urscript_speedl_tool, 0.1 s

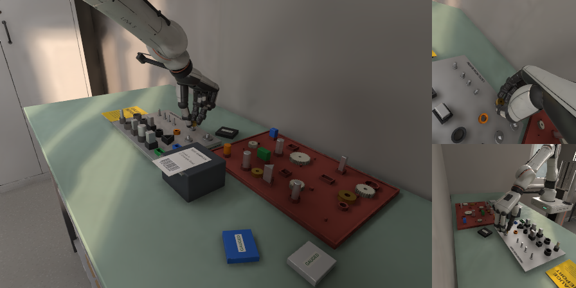R -64 342 823, 0 100 -1, 54 0 84, 15, tips 22 47 176, 34 85 177, 9 82 177, -14 61 80, -31 59 72. Base. Camera 394, 2 46 89, 100 -3 0

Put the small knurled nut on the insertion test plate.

speedl(in_tool([-0.003, -0.006, 0.024, 0.00, 0.00, 0.00]), a=5)
rq_move(255)
set_thumb([0.000, 0.000, 0.000])
set_index([0.000, 0.000, 0.000])
set_middle([0.000, 0.000, 0.000])
set_ring([0.000, 0.000, 0.000])
set_little([0.000, 0.000, 0.000])
set_base([0.000, 0.000, 0.00])
